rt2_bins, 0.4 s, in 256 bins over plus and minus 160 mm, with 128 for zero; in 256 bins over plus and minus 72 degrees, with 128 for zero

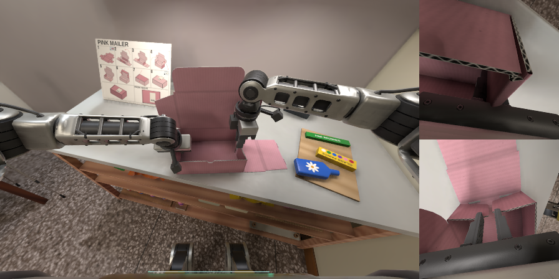R 440 -107 79, 1 1 -100, -100 -4 -1, 22. L 445 117 21, 40 2 -91, -3 100 0, 9. Base. Head 0 49. Camera 115 0 457, 66 0 -75, 0 -100 0

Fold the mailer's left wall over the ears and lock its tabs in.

0 128 128 133 128 128 128 201 127 127 142 128 128 128 198 128 128 128 128 128
